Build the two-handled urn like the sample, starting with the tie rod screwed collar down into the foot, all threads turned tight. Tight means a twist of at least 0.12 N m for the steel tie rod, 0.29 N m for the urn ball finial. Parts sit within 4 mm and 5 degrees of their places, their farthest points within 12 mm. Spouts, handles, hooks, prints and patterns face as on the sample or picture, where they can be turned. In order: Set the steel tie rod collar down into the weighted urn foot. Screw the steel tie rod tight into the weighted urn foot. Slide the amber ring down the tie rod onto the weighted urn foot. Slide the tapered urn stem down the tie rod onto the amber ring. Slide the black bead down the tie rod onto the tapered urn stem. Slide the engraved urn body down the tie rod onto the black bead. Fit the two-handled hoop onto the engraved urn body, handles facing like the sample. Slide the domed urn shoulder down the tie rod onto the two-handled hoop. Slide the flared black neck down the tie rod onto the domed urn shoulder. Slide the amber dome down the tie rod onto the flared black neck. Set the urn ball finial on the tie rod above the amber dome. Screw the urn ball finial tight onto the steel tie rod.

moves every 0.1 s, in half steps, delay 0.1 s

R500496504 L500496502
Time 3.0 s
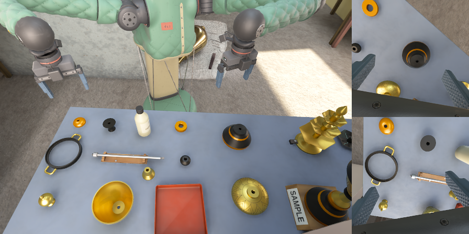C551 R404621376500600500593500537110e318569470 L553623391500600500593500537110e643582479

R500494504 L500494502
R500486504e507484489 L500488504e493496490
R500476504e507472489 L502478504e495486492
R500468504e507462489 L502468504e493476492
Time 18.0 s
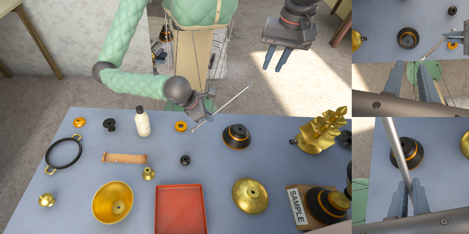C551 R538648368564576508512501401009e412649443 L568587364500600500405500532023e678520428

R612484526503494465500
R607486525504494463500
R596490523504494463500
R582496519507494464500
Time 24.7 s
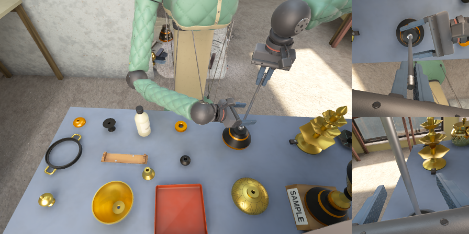C551 R576651377594526521522500402081e446673458 L572611376500600500405500532010e684531430

R494552502 L497496503500554500500
R492566501 L497496503500582500500e496514493
R492568501 L497496503500598500500
R492562501 L497496503500602500500e496516493
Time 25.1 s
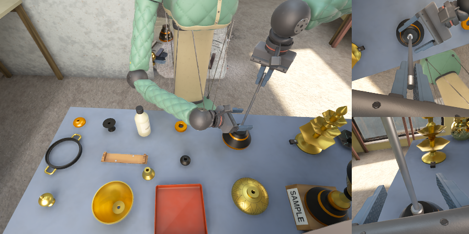C551 R575662376594526521522500402081e446675462 L572611376500600500425500566010e684532430

R494550502 L497496503500600500500
R496538501 L497496503500600500500e496510495
R498530501 L497496503501600502500
R498526501500500500460 L496496501500600500500
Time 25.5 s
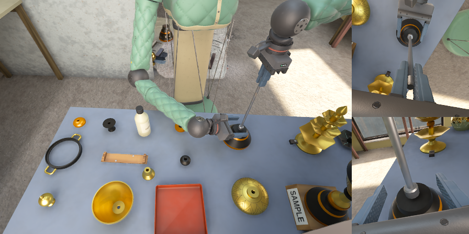C551 R574673376594526521522500402081e446676465 L572611376500600500483500598010e684534430

R499516503500500500460 L497496503500602500500e496514493
R497504503500500500460 L497496503501602502500
R497500503500500500490 L497496503501602502500e496512495
R499500503500500500490 L497496503500602500500
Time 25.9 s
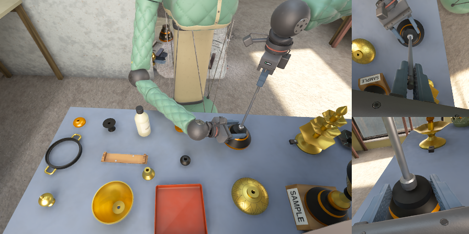C551 R574678376594526521522500402063e447677466 L572611376500600500563500578010e685536430

R499500503500500500490 L497496503500602500500
L497496503501600502500e496514495
L497496503501600502500
L497496503500600500500
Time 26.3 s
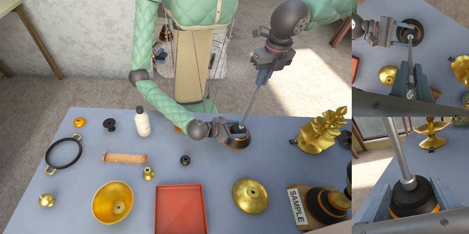C551 R574678376594525521522500402063e447677466 L572611376500600500599500512010e685537430

L497496503500600500500e496512495
L497496503500600500500
L497496503500588500500
L497496503500572500500e496508495
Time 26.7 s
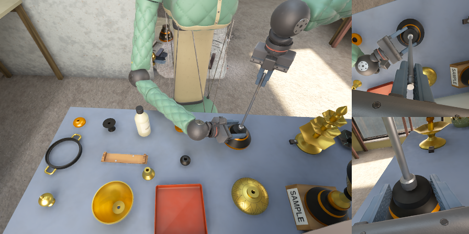C551 R574678376594525521522500402063e447677466 L572611376500600500580500440010e685539430

L497496503500546500500
hold
hold
L497496503500484500510
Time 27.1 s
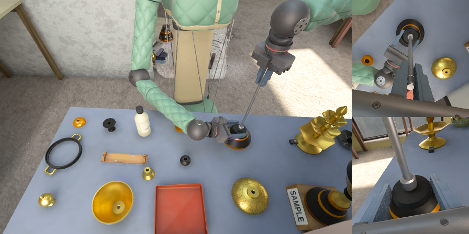C551 R574678376594525521522500402063e447677466 L572611376500600500554500416010e685539430

L497496503500464500500
L497496503500436500500
L497496503500410500500e494496496
L498498501500400500500
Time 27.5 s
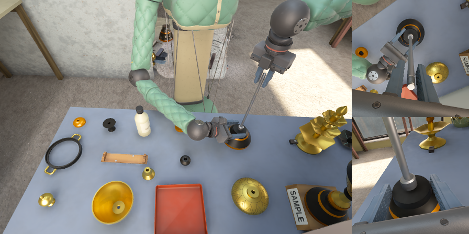C551 R574678376594525521522500402063e447677466 L572611376500600500574500433020e685539429

L498496501500396500500
L499498503501396502500e494500496
L499498503500398500500
L499498503500396500500
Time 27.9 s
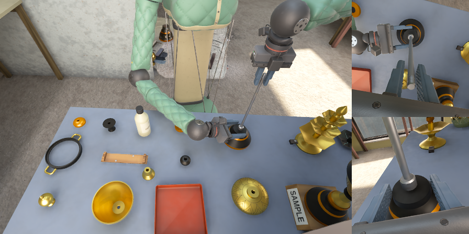C551 R574678376594525521522500402063e447677466 L572611376500600500600500504020e685538430

L497498503500396500500e494498496
L498496501500396500500
L498496501500400500500
L499496503500396500500e494496496
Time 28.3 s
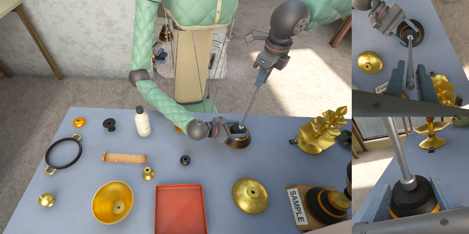C551 R574678376594525521522500402063e447677466 L572611376500600500568500573020e684536430

L499498503500396500500
L499496503500398500500
L499498503500400500500e494498496
L496498501500396500500
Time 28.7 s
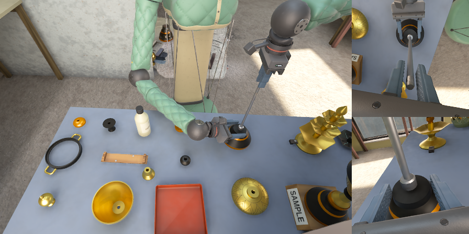C551 R574678376594525521522500402063e447677466 L572611376500600500497500600020e684535430

L496498501500398500500
L499496503500398500500e494496496
L499496503500396500500
L499496503500398500500
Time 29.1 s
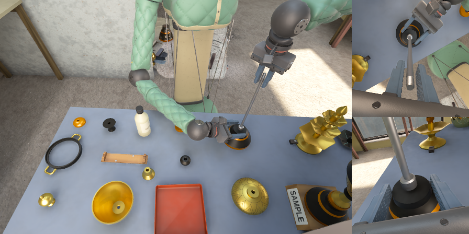C551 R574678376594525521522500402063e447677466 L572611376500600500434500575020e684533430

L499498503500396500500e492496494
L499498503500396500500
L497496503502396499500e492492494
L499498503502396499500
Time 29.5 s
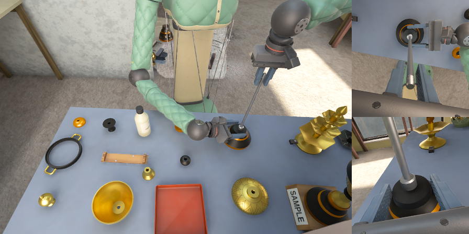C551 R574678376594525521522500402063e447677466 L572611376499600500400499498020e684531430

L498496501500398500500
L498496501500398500500e492494494
L499496503500398500500
L499498503500396500500
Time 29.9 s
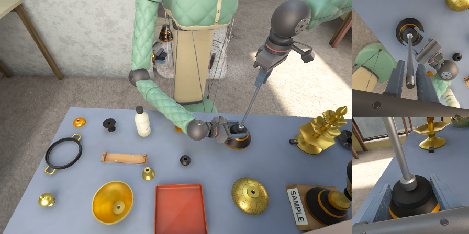C551 R574678376594525521522500402063e447677466 L572611376499600500430500428020e683528430

L499500503502398499500e489494493
L498498501502414499500
L496496501499436498480
L497496503499478498500
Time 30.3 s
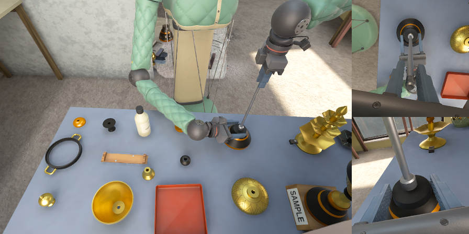C551 R574678376594525521522500402063e447677466 L572611376499600500496500400020e682526430

L499496503500522500500
L499498503500562500500
L499498503500590500500e498516494
L499498503500602500500
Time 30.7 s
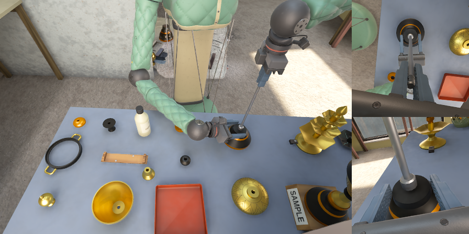C551 R574678376594525521522500402063e447677466 L572611376500600500486500401010e682526430

L499498503500604500500
L498498501500604500500e500520494
L498498501500602500500
L498498501500604500500e501516496
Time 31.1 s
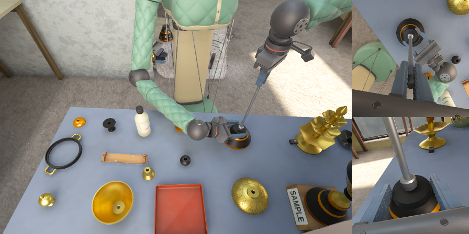C551 R574678376594525521522500402063e447677466 L572611376500600500421500439010e683529430

L498498501501602502500
L496498501500604500500e498514494
L496498501501604502500
L496498501501602502500e499512496
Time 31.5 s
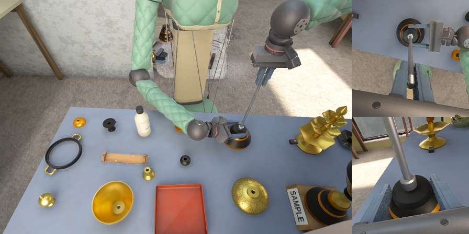C551 R574678376594525521522500402063e447677466 L572611376500600500401500513010e683531430

L496498501501604502500
L496498501501602502500
L496498501501604502500e498518494
L496498501501604502500
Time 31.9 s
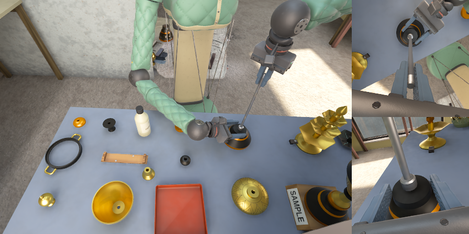C551 R574678376594525521522500402063e447677466 L572611376500600500431500572010e684533430

L494498502500604500500
L494498502500604500500e496516493
L494498502501604502500
L495498504501604502500e496512495
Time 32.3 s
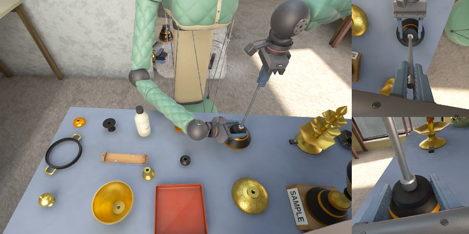C551 R574678376594525521522500402063e447677466 L572611376500600500512500599010e684535429

L495498504500602500500
L495498504500604500500
L497498503501604502500e496516495
L495498504500602500500
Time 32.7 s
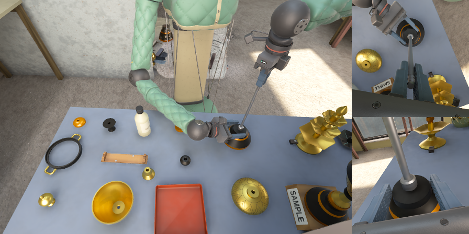C551 R574678376594525521522500402063e447677466 L572611376500600500573500569010e685537430

L495498504500602500500e496508495
L497498503500604500500
L497498503500602500500
L497498503500604500500e496512495
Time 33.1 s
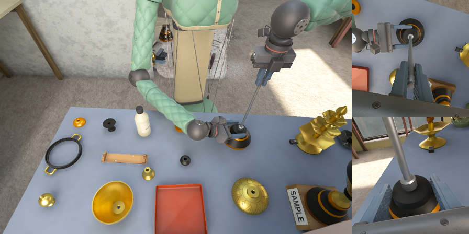C551 R574678376594525521522500402063e447677466 L572611376500600500599500488010e685538429

L497498505500600500500
L497498503500586500500
L499498503500566500500
L499498503500538500500
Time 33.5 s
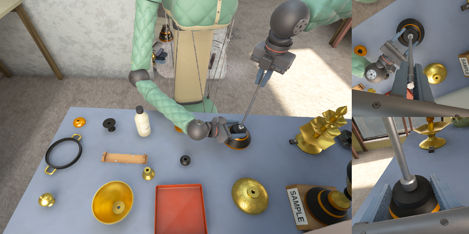C551 R574678376594525521522500402063e447677466 L572611376500600500566500425010e685540429

hold
hold
hold
hold
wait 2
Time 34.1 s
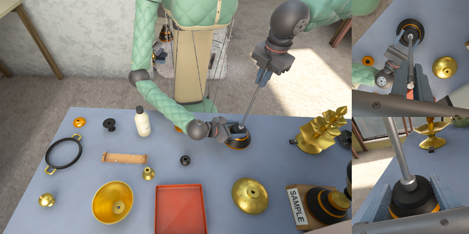C551 R574678376594525521522500402063e447677466 L572611376500600500552500415010e685540429

hold
L499498504500484500510e497498497
L499498504500464500500
L499498503500436500500
L499498503500410500500e496504495
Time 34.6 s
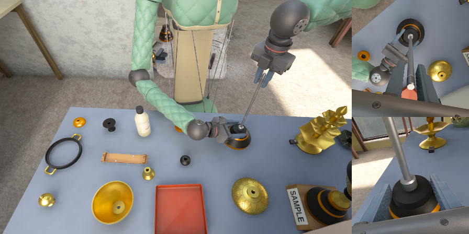C551 R574678376594525521522500402063e447677466 L572612376500600500568500426020e685539430

L499496503500400500500
L499496503500398500500e494498496
L498498501500394500500
L498498501500396500500e494498496
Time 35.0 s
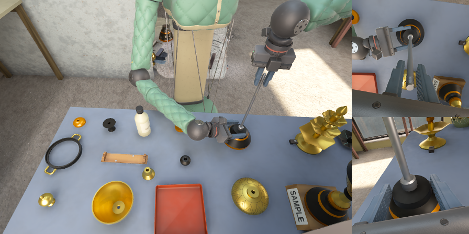C551 R574678376594525521522500402063e447677466 L572612376500600500599500483020e685539430

L499498503500396500500
L497496503500396500500e494496496
L497496503500398500500
L499498503500396500500
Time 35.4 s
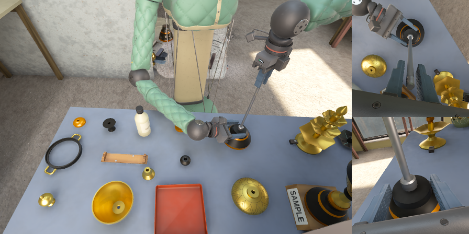C551 R574678376594525521522500402063e447677466 L572612376500600500575500566020e685537430

L499498503500398500500e494496496
L498496501500398500500
L498496501500396500500
L499498503500398500500e494498496
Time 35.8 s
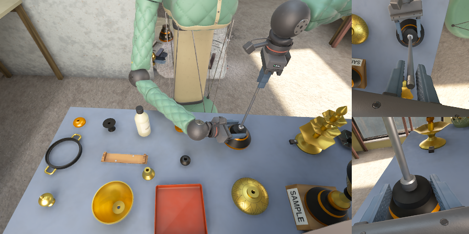C551 R574678376594525521522500402063e447677466 L572611376500600500507500600020e684535430

L499498503500396500500
L497496503500398500500
L497498503500398500500e494496496
L499498503500398500500
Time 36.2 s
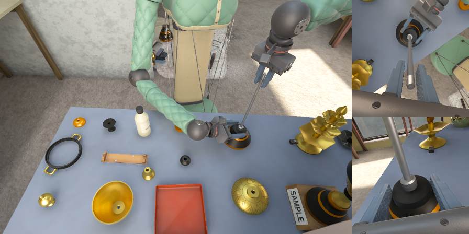C551 R574678376594525521522500402063e447677466 L572612376499600500434499575020e684534430

L499496503500398500500
L498496501500398500500e492494494
L498498501500396500500
L497498503500398500500
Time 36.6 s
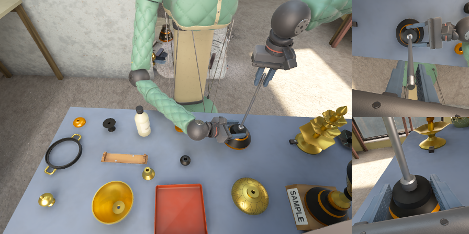C551 R574678376594525521522500402063e447677466 L572612376499600500400499508020e684531430

L499498503502396499500
L499496503502398499500e492490494
L499498503500396500500
L499496503499398498500
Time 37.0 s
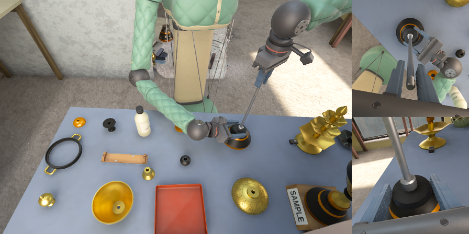C551 R574678376594525521522500402063e447677466 L572612376499600500424500435020e683529430

L498496501500396500500
L498496501500402500500e492494494
L499498503500412500500
L497498503500436500480
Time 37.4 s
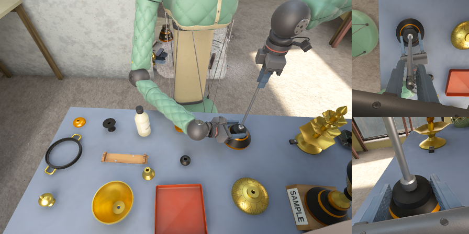C551 R574678376594525521522500402063e447677466 L572612376500600500482500402020e683527430

L499498503500478500500
L498496501500522500500
L499496503500562500500e494506494
R498500501 L499498503500590500500
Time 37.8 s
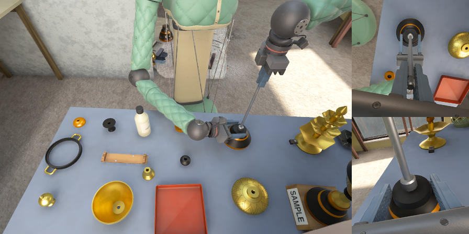C551 R574678376594525521522500402063e447677466 L572612376500600500495500400010e683527430

L499498503500602500500
L499498503500604500500
L499498503500602500500e498514494
L499498503500604500500
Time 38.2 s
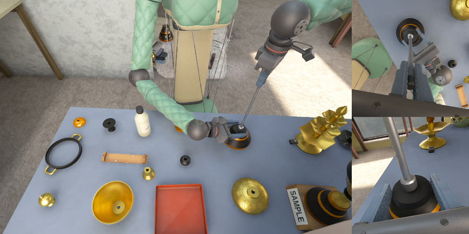C551 R574678376594525521522500402063e447677466 L572612376500600500427500431010e683529430

L499498503498604501500
L499498503498604501500e499514496
L498498501498602501500
L498498501498604501500
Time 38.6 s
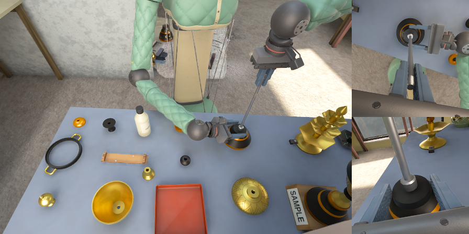C551 R574678376594525521522500402063e447677466 L572612376500600501400500502010e684531430

L499498503498604501500
L499498503498602501500e499514496
L498498501499602503500
L496498501499604503500e499512496
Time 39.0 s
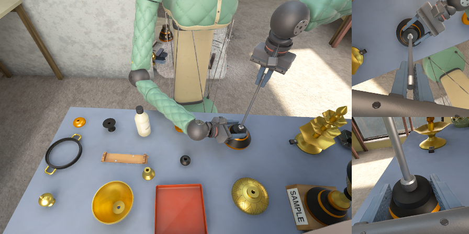C551 R574678376594525521522500402063e447677466 L572612376500600500431500572010e684533430

L497498503499604503500
L497498503499602503500
L499498503501604502500e499516496
L497498503501604502500
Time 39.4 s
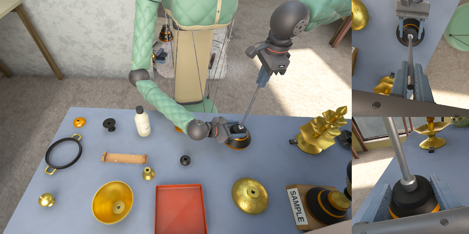C551 R574678376594525521522500402063e447677466 L572612376501600500502500600010e684535429

L497498503501604502500
L499498503501602502500e499516496
L497498503501602502500
L497498503501604502500e496514495
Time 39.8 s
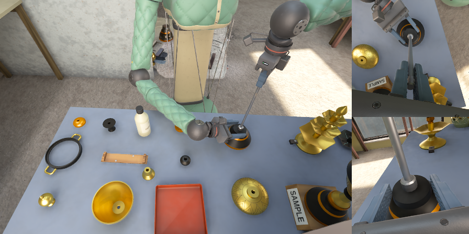C551 R574678376594525521522500402063e447677466 L572612376500600500572500569010e685537430

L499498503501602502500
L497498503501604502500
L497498503500602500500e496512495
L499498503502604499500
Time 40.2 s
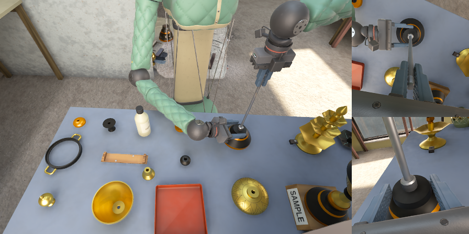C551 R574678376594525521522500402063e447676466 L572612376500600499600500498010e685539430

L499498503502602499500e496512495
L499498503500602500500
L499498503500586500500e494506496
L499498503500564500500
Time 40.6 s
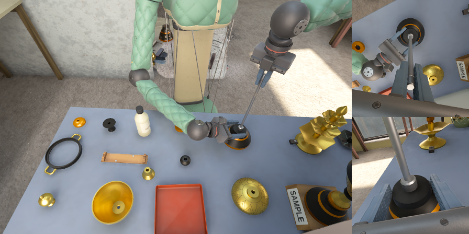C551 R574678376594525521522500402063e447677466 L572612376500600500571500429010e685540430

L499498503500536500500
hold
hold
L499496503500484500510
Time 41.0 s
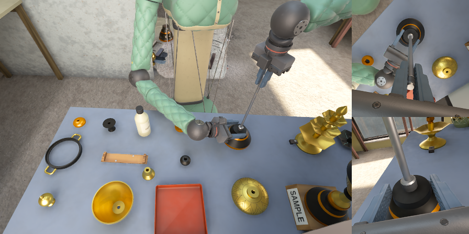C551 R574678376594525521522500402063e447677466 L572612376500600500553500415010e685540430

L499496503500464500500
L499498503502436499500
L499498503502412499500e494500494
L497496503500398500500
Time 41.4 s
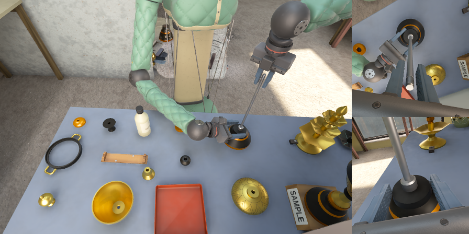C551 R574678376594525521522500402063e447677466 L572612376500600500574500433020e685540430

L497496503500396500500
L497498503500396500500e494496496
L498498501500396500500
L498498501500396500500
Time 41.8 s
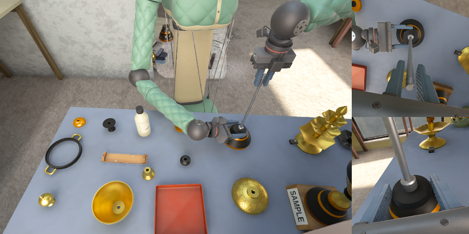C551 R574678376594525521522500402063e447677466 L572612376500600500599500514020e685538430

L499498503500398500500e494498496
L499496503500396500500
L497496503500396500500
L497498503500398500500e494502494
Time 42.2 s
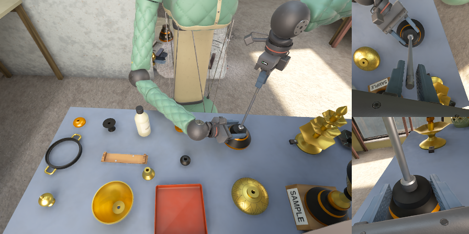C551 R574678376594525521522500402063e447677466 L572612376500600500561500579020e685537430

L499498503500396500500
L498496501500396500500e494494496
L499498503500396500500
L496496501500396500500
